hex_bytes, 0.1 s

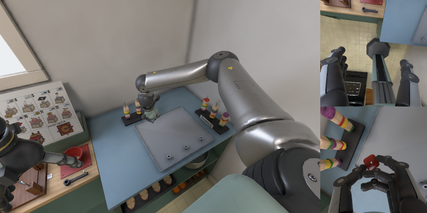R -56 587 553, 2 93 36, 86 17 -48, 0, tips 0 -27 146, 23 14 147, 0 -15 123, -23 -20 110. L -289 363 130, 0 100 0, 85 0 53, 126, tips 0 76 145, 23 -74 147, 0 -74 147, -23 -74 147. Base. Head -32 42. Camera 728, 0 67 74, 100 0 0

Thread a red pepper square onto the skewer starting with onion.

7FA6EF7CF8437D8746FFF800800800800800800800800800800800800800800800800800800000800800800800800800800800800800800800800800800800800
